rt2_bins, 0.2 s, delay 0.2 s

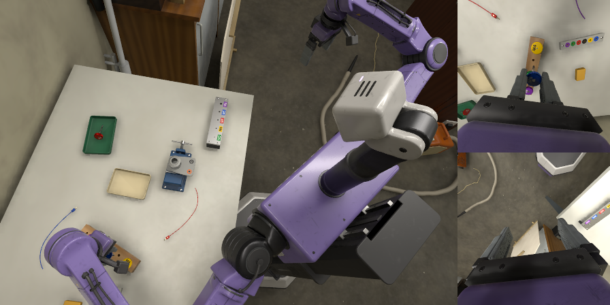R 367 -336 269, 0 0 -100, 0 100 0, 94. L 311 522 135, 0 0 -100, -29 96 0, 29. Base. Camera 110 334 949, 24 -30 -92, -66 -74 7

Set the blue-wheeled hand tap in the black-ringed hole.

0 128 128 128 128 128 128 0 136 95 133 128 128 128 193 128 128 128
